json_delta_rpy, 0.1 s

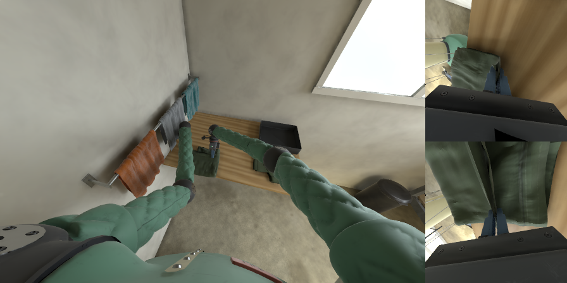R 815 116 826, -36 1 -93, 93 -2 -36, 5. L 818 331 827, -36 0 -93, 93 -2 -36, 5. Base. Head 9 46. Camera 149 15 1692, 68 10 -72, 15 -99 0

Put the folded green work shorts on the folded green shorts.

{"right": {"position": {"x": 1.3, "y": 0.0, "z": -0.8}, "rotation": {"roll": 0.1, "pitch": -0.5, "yaw": 0.0}, "grip": 0.19}, "left": {"position": {"x": 1.7, "y": 0.0, "z": -0.6}, "rotation": {"roll": 0.0, "pitch": -0.5, "yaw": 0.0}, "grip": 0.18}}
